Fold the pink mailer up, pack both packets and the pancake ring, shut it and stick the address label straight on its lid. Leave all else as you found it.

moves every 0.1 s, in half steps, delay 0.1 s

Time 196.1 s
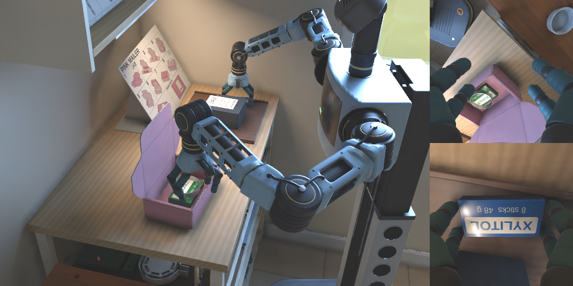C535 R528761694500600507600500491099t518443631i519558631m481558631r481442631e593670673 L493709491501600501412501453069t519543629i519457629m481457629r481543629e546673439

Rt500505500i500496500m500496500r500505500
Rt500505500i500496500m500496500r500504500
Rt500503501
Rt500509501i500486502m500486502r500513502
Rt500515501i500476502m500476502r500523501
Rt500517500i500473501m500473501r500526500
Rt500517501r500525500
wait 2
R502472497
R502442497
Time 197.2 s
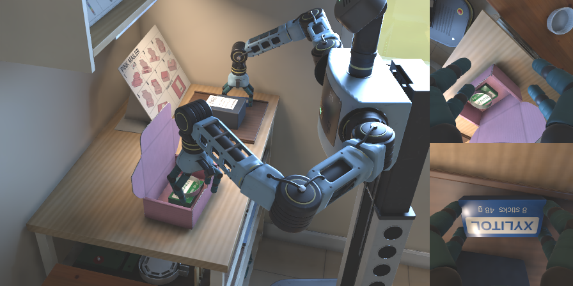C535 R528761694500600507600500491089t518449631i519554631m481554631r481448631e593670673 L493709491501600501412501453069t519543629i519457629m481457629r481543629e546673439

R501406498
R502384494
R494382472498502499500e529494499
R488394445
R476426408498504499500
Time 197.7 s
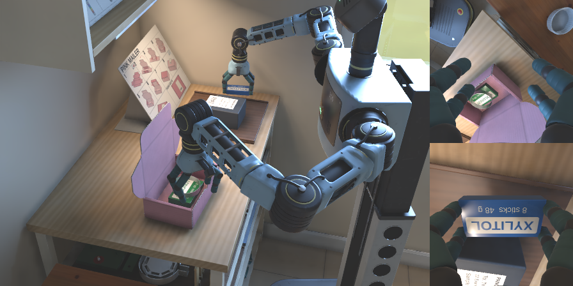C535 R527743692500600507600501491089t518449631i519554631m481554631r481448631e600667672 L493709491501600501412501453069t519543629i519457629m481457629r481543629e546673439

R468458380497506501500
R464482360496508500500
R462494352496508500500
R462496348496508500500
R462498348494508501500
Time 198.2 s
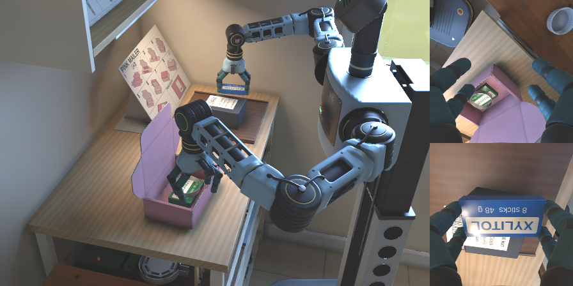C535 R521736672500600506599500487089t518449631i519554631m481554631r481448631e597668673 L493709491501600501412501453069t519543629i519457629m481457629r481543629e546673439

R461498346494508501500
R462498348494506501500
R462498348494506501500
R462498348494506501500
R461498349496508500500e391524470
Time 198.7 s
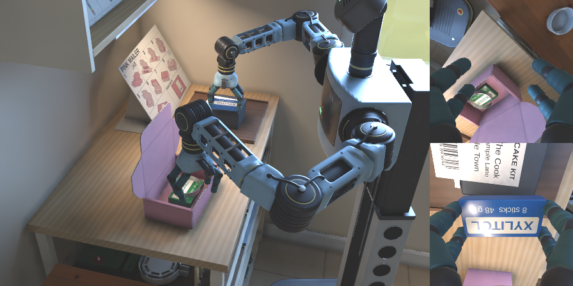C535 R513736642500600503598500482089t518449631i519554631m481554631r481448631e582671672 L493709491501600501412501453069t519543629i519457629m481457629r481543629e546673439

R458498350496508500500e384518462
R456498350497508501500e382518451
R456496350499506502500
R455496352502506501500
R455498352502508501500
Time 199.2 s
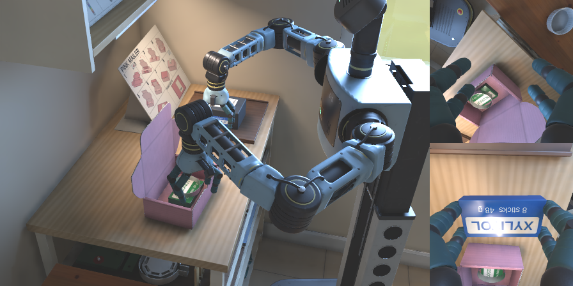C535 R503736610501600502597500476089t518449631i519554631m481554631r481448631e555676661 L492709491501600501412501453069t519543629i519457629m481457629r481543629e546673439

R452498353503508499500
R450498352503508499500
R450496352503506499500
R450496352504506500500
R451498354503506502500
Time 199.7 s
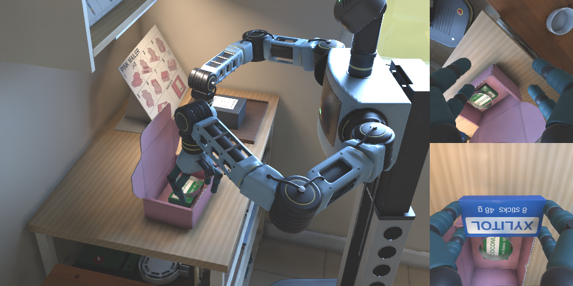C535 R493736581502600504596499471089t518449631i519554631m481554631r481448631e534679639 L492709491501600501412501453069t519543629i519457629m481457629r481543629e546673439

R450502359503508502500
R453524380
R459550405502506501500
R470572443
R480580473
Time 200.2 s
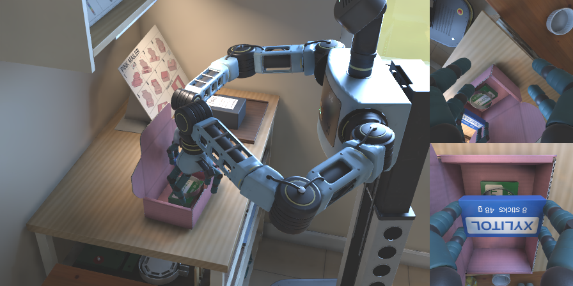C535 R484740556503600507594499467089t518449631i519554631m481554631r481448631e526682614 L493709491501600501412501453069t519543629i519457629m481457629r481543629e546673439

R490574494
R496562502
R498542506
R501522506
hold
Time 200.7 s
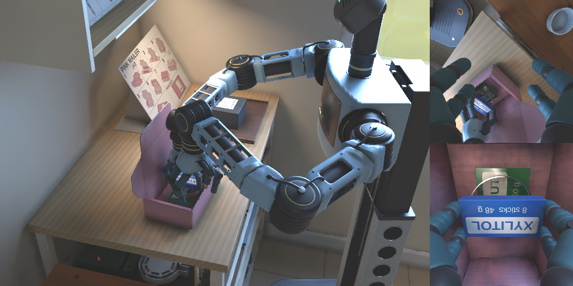C535 R482752554503600507594500466089t518449631i519554631m481554631r481448631e527686610 L493709491501600501412501453069t519543629i519457629m481457629r481543629e546673439

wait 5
R502498504
hold
hold
R502498504
hold
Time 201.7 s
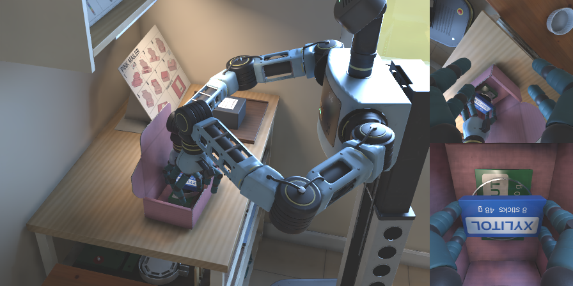C535 R482753554502600507594500467089t518449631i519554631m481554631r481448631e527687611 L493709491501600501412501453069t519543629i519457629m481457629r481543629e546673439

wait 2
Rt500509501i500485502m500485502r500514501
Rt500501500i500499500m500499500r500501500
Rt500498500i500502500m500502500r500498500
Rt500496500i500504500m500504500r500496500
Rt500491500i500507500m500507500r500493500
Rt500492500i500507500m500507500r500493500
Rt500495500i500503500m500503500
Rr500498500
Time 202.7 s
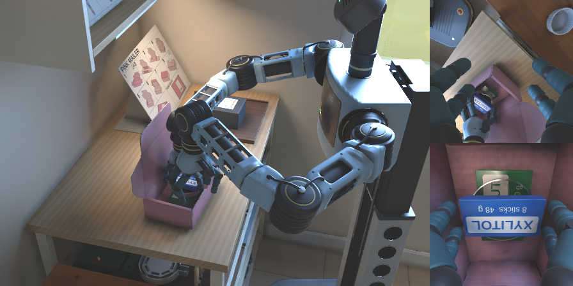C535 R482753554502600507594500467107t518439631i519562631m481562631r481440631e527687611 L493709491501600501412501453069t519543629i519457629m481457629r481543629e546673439

R503490502
R504468500i500499500m500499500
R506440502
R511412502
R516392512500502500500
R524384532497506501500
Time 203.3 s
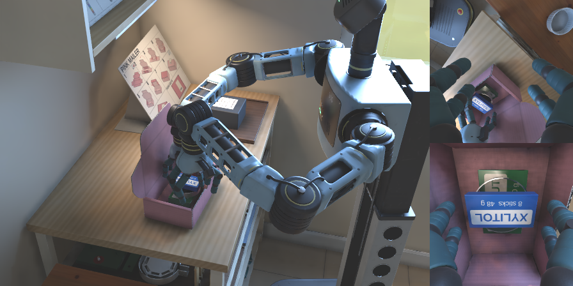C535 R482746554502600507594500466107t518438631i519561631m481561631r481439631e526684613 L493709491501600501412501453069t519543629i519457629m481457629r481543629e546673439

R532386554497512501500
R537388571496514502500
R541392581494516501500
R545394586496518500500
R544394587496518500500
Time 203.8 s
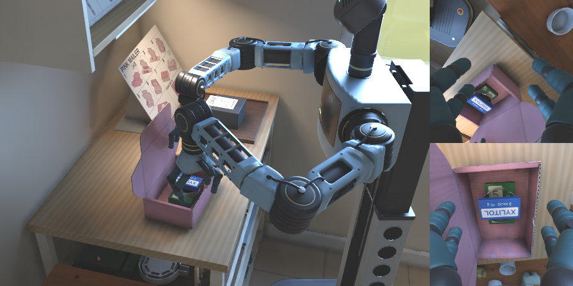C535 R488722565500600503591501459107t518438631i519561631m481561631r481439631e530674630 L493709491501600501412501453069t519543629i519457629m481457629r481543629e546673439

R545396586496518500500e540456578 Le499500502
R539404580497516501500e540450568
R535420568497514501500e539450558
R525442549498510499500e527462536
R517466530
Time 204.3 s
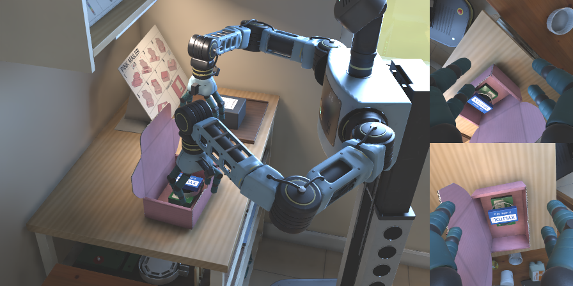C535 R496703581499600500586501449107t518438631i519561631m481561631r481439631e537665644 L493709491501600501412501453069t519543629i519457629m481457629r481543629e546673439

hold
hold
hold
hold
hold
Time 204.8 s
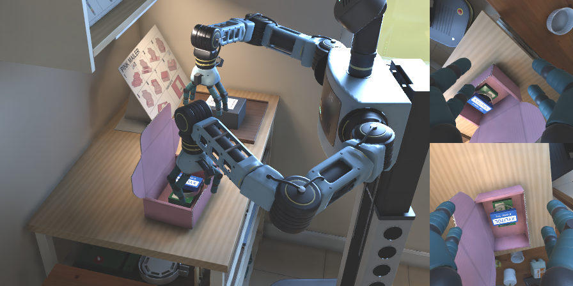C535 R497701583500600500585500448107t518438631i519561631m481561631r481439631e538664645 L493709491501600501412501453070t519543629i519457629m481457629r481543629e546673439

Lt500503501i500497501m500497501r500503501
R503498499 Lt500510502i500489502m500490502r500510502
Lt500515502i500482502m500482502r500518502
Lt500519501i500480501m500480501r500519501
Lr500514500
hold
Lr500503500
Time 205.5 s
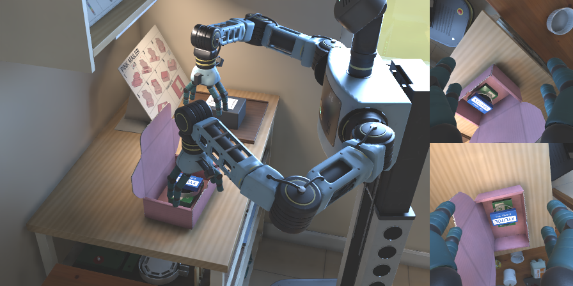C535 R497700583500600500585500448107t518438631i519561631m481561631r481439631e538664645 L493709491501600501412501453111t519564632i519437631m481437631r481563631e546673439

hold
hold
B501505491
B504513476
B508523458
B511530445
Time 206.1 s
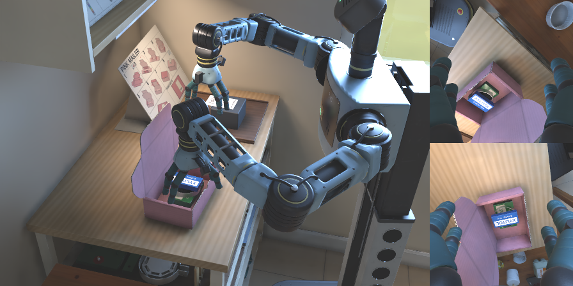C535 R498700586500600500583500444107t518438631i519561631m481561631r481439631e541664645 L490709494501600501409501458112t519566631i519434631m481434631r481566631e542673439

B512534437
B513535436
B512533441
B509526451
B506518467
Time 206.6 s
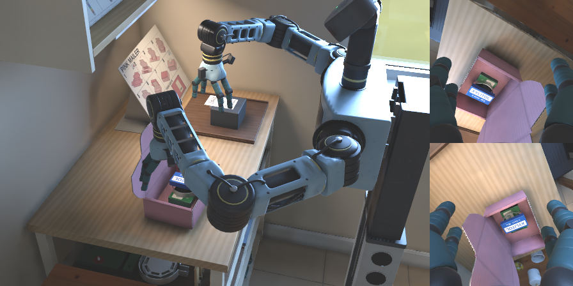C535 R503700592500600500567500426107t518438631i519561631m481561631r481439631e560664640 L472709505501600501402502480112t519566631i519434631m481434631r481566631e509673441

B503508485
hold
hold
hold
hold
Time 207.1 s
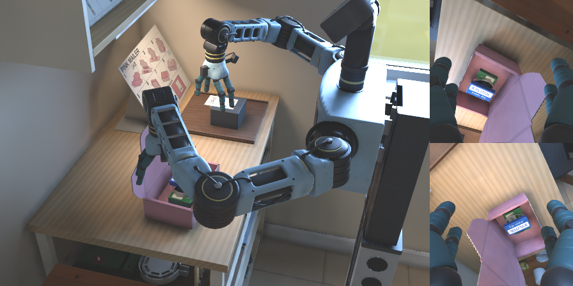C535 R504700594500600500565500424107t518438631i519561631m481561631r481439631e562664640 L471709508501600501401501483112t519566631i519434631m481434631r481566631e506673441

hold
R475504498t500511500i500490500m500490500r500511500 L480496506t500490500i500511500m500511500r500489500
R448508503t500512500i500489500m500488500r500512500 L456490517t500488500i500512500m500512500r500488500
R411516505t500512500i500489500m500489500r500511500 L424484530499500502500i500511500m500511500r500489500
R384524507t500511500i500490500m500489500r500511500 L400484538t500490499i500511499m500510499r500489499
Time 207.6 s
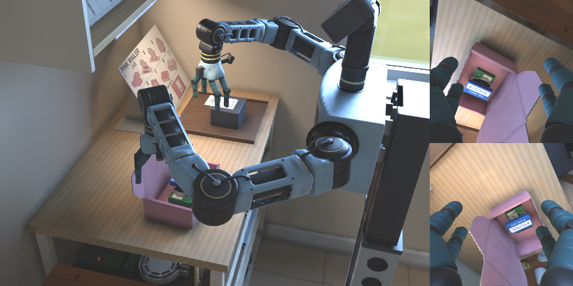C535 R497701594501600500565500424085t518450631i519551631m481551631r481449631e558664636 L466708509502600501401502483094t519555632i519445631m481445631r481555631e504672446

R380538506t500512500i500489500m500489500r500511500 L398500537500498504500t500490500i500511500m500511500r500489500
R395552504t500512500i500489500m500489500r500511500 L413520532t500489500i500511500m500511500r500489500
R430564502t500512500i500489500m500489500r500511500 L445544519500498504500t500489500i500512500m500512500r500488500
R464572501t500512500i500489500m500489500r500511500 L474558512t500489500i500511500m500511500r500489500
R488572500t500510500i500489500m500488500r500512500 L492564505t500489500i500511500m500511500r500489500
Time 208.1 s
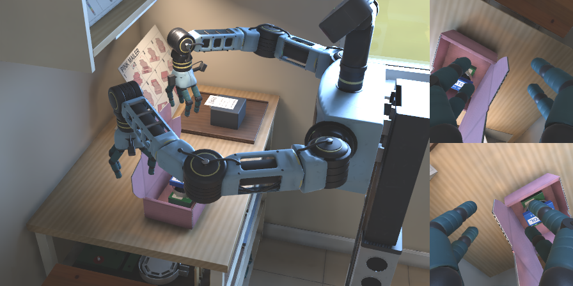C535 R479710594502600500565499424056t518466631i519538632m481538632r481463631e548666627 L450711515501600500402501482066t519541631i519459631m481458631r481541631e501671458

R500566500t500505500i500489500m500494500r500506500 L500560500t500488500i500512500m500512500r500488500
R503546499t500503500i500495500m500495500r500506500 L501542498t500496500i500504500m500504500r500496500
R503526499t500503499i500497499m500496499r500503499 Lt500491498i500515497m500515497r500485497
Rt500508498i500491497m500489497r500511497 L503508499t500496500i500505500m500505500r500495500
Rt501500500i500498500m500497500r500502500 Lt500490498i500514497m500514497r500486497
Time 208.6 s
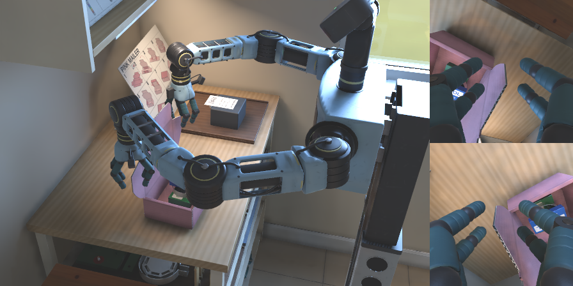C535 R478720594500600500565500424037t518475631i519528631m481528631r481473631e548671626 L449720515500600500402500482038t519527631i519473630m481473631r481527630e501675458

Rt500498500 Lt500481494i500527490m500527490r500473490
Rt500496501m500503501 Lt500502501i500498501m500498501r500502501
Ri500501500 Lt500508502
Lt500512503m500482505r500517505
L502498501m500491502r500509502
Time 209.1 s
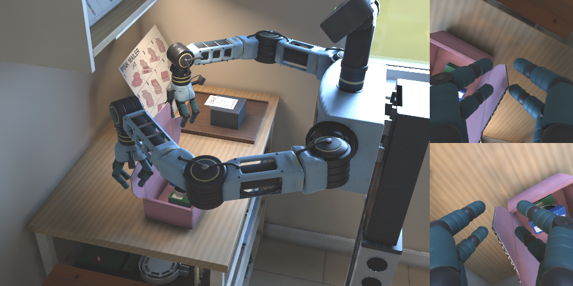C535 R478721594500600500565500424036t519474631i519526631m481526631r481474631e548671626 L449721515500600500402500482031t519525631i519478631m481477631r481523631e501675458

Lm500497500
Lr500501500
Li500499500
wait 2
Rt500505500i500495500m500495500r500506500 Lt500495500i500505500m500505500r500495500
hold
Rt500505500m500495500 Li500505500r500495500
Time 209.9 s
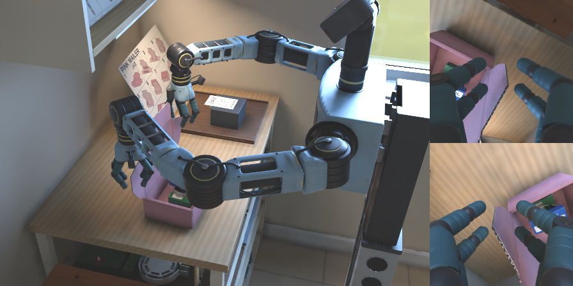C535 R478721594500600500565500424032t519476631i519524631m481524631r481476631e548671626 L449721515500600500402500482032t519524631i519476631m481476631r481524631e501675458

Rt500505500i500495500m500495500r500506500 Lt500495500i500505500m500504500r500495500
Rt500505500i500495500m500495500r500506500 Lt500495500i500505500m500504500r500495500
Rt500505500m500495500r500506500 Li500505500m500504500r500495500
Rt500505500i500495500m500495500r500506500 Lt500495500i500505500m500504500r500495500
Rt500505500i500495500m500495500r500506500 Lt500495500i500505500m500504500r500495500
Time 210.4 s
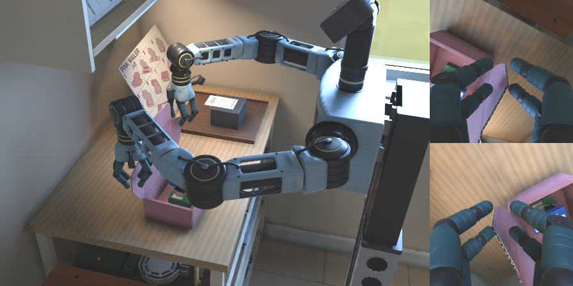C535 R478721594500600500565500424016t519484631i519517631m481516631r481486631e548671626 L449721515500600500402500482016t519516631i519484631m481482631r481516631e501675458

Rt500505500m500495500r500506500 Li500505500m500504500r500495500
Rt500505500i500495500m500495500r500506500 Lt500495500i500505500m500504500r500495500
Rt500505500i500495500m500495500r500506500 Lt500495500i500505500m500504500r500495500
Rt500505500m500495500r500506500 Lt500495500i500505500m500504500r500495500
Rt500505500i500495500m500499500r500501499 Lt500495500i500505500m500502500r500495500
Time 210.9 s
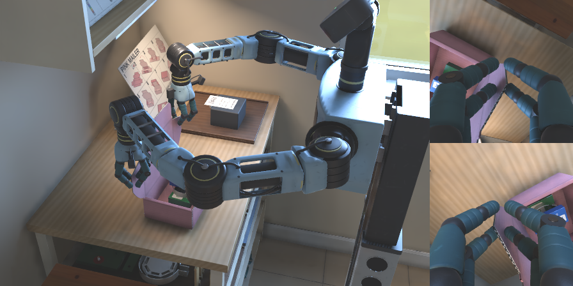C535 R478721594500600500565500424002t519492631i519510631m481511632r481492632e548671626 L449721515500600500402500482002t519509631i519491631m481487631r481509631e501675458

Rt500504500i500495500m500500499r500500499 Lt500495500i500505500m500499500r500495500
R503500499500508500500i500495500m500500499 L504500500500494500500t500494496i500511494m500511495r500489494
R505500496500518500500t500504498i500494498m500491497r500510497 L507500500500482500500t500484490i500526483m500527485r500474483
R510500492500530500500t500503498i500496497m500492498r500509497 L514498500500470500500t500489493i500519488m500521490r500482489
R516498489500540500500t500504498i500496497m500492498 L523498498500460500500t500497498i500508496m500510496r500493496
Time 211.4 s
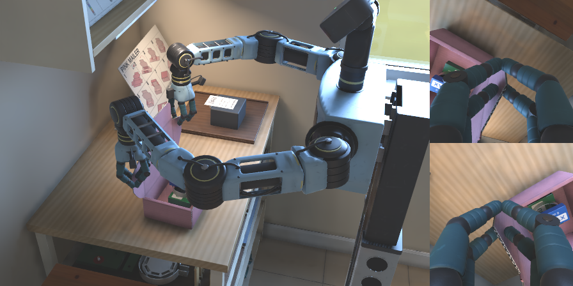C535 R478721594500600500561500421000t519495631i519507632m481510631r481492632e548671626 L450721515500600500403500477000t519505630i519495630m481489630r481505630e501675458

R521498485500546500500 L527496498500454500500t500502500i500500499m500503499r500499499
R524500482500550500500 L532498499500450500500
R525500480500550500500 L531498501500450500500
R523500479500550500500 L531498503500448500500
R521500478500552500500 L532498506501448498500t500488494i500518490m500520490r500479489
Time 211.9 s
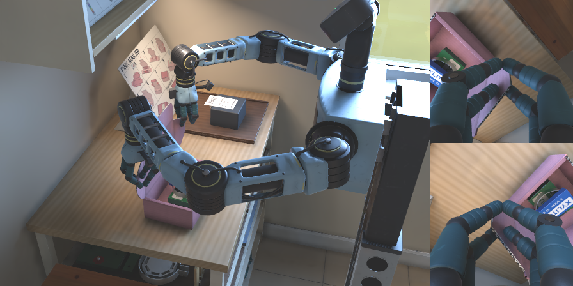C535 R482721591500600500530500405000t519495631i519508631m481510632r481491632e549672628 L455721515499600500416500445000t519508630i519494630m481489630r481509631e502677455

R521500475500552500500t500502499 L531498508501448498500t500478486i500532476m500534477r500464474
R519498474498552499500i500496498 L531498511501450498500t500476483i500535470m500538471r500459467
R517498473498550499500 L528498511500450500500t500482489i500527480m500530480r500467477
R516500472498550499500 L529498514500450500500t500489494i500519487m500522487r500475485
R513500468500548500500 L531498515500452500500t500496498i500510494m500513494r500484492
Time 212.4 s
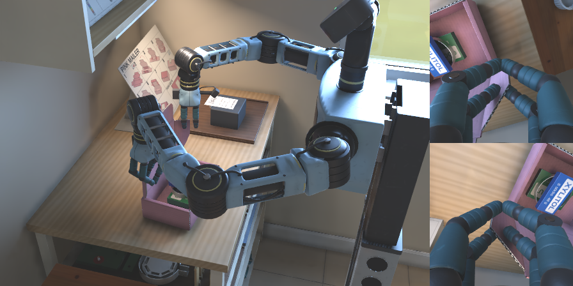C535 R485721587500600500499500400000t519495631i519508631m481510632r481491632e549672628 L460721517500600500438500422000t519505628i519496629m481492630r481507630e502678453

R513500465500544500500 L533498519501456498500t500502501i500501499m500504498r500493497
R509500463500538500500 L531498522501460498500t500504502i500497501m500501500r500497499
R508500462499530502500 L532500525500470500500t500504501r500496498
R506500461501518503500 L530500527501482503500t500502500
R506502461500508504500t500502499 L530502527502492504500t500489494i500516491m500517491r500478488
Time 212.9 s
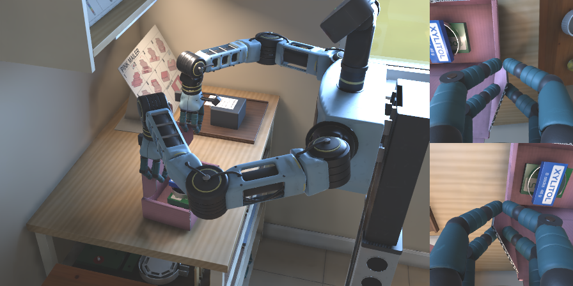C535 R487721580500600501472500404000t519495631i519508630m481508631r481491632e548672626 L465721521500600500461500408001t519510630i519493629m481491630r481509631e502679454

R506506461501502506500 L530504527504498505500t500477486i500531476m500532477r500464474
R512510463502500508500 L534508522503500507500t500474482i500536468m500537468r500459464
R519514467504500512500i500497499 L536512514505500510500t500481488i500528477m500531477r500465473
R527520472505500515500 L541520507506500516500t500487492i500521485m500524484r500472481
R534526477507500519500 L542526501507500519500t500493496i500512492m500516491r500480488
